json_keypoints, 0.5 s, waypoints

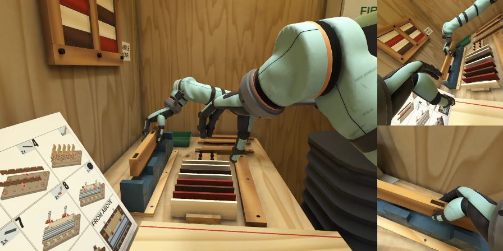R 631 -131 126, 0 49 -87, 99 -11 -6, 15, tips 9 27 106, 18 54 107, 3 56 107. L 432 206 227, 22 -26 -94, -60 72 -34, 59, tips 12 -4 105, 17 -75 106, 4 -75 105. Base. Camera 451 593 353, 9 -97 -24, -100 -9 -1
{"right": {"points": [631.4, -189.7, 230.4, 613.6, -128.6, 127.1, 648.8, -132.5, 124.8], "thumb": [9.2, 27.3, 105.9], "index": [18.2, 54.4, 106.6], "middle": [3.4, 56.3, 106.8]}, "left": {"points": [405.7, 236.4, 339.5, 408.6, 233.9, 213.3, 456.1, 177.1, 240.0], "thumb": [12.4, -3.6, 104.6], "index": [17.4, -75.0, 105.5], "middle": [3.7, -74.9, 105.2]}, "base": [0.0, 0.0, 0.000]}

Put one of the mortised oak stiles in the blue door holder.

{"right": {"points": [630.0, -190.2, 207.8, 619.9, -129.5, 104.2, 640.7, -131.9, 102.9], "thumb": [10.9, 41.4, 102.1], "index": [17.8, 49.3, 105.4], "middle": [2.9, 49.7, 104.2]}, "left": {"points": [405.8, 235.5, 339.4, 408.6, 233.3, 213.1, 456.4, 176.1, 240.0], "thumb": [12.5, -3.8, 104.7], "index": [17.4, -74.7, 105.5], "middle": [3.8, -74.7, 105.2]}, "base": [0.9, 0.2, 0.001]}
